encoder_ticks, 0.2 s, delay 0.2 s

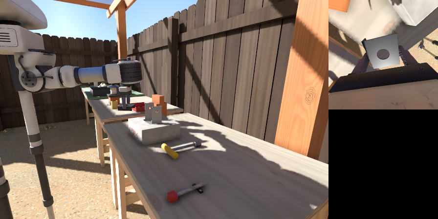R joints 20 94 -87 115 -85 91 116, 592 269 137, 0 0 -100, -36 -93 0, 80. Torso joints 621. Base. Camera 518 -798 358, 28 93 -23, 96 -29 1
2280,3119,1062,3360,1083,3088,3367,80,621,0,0,2048

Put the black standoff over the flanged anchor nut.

2379,3166,1143,3333,1158,3144,3452,70,623,0,0,2048
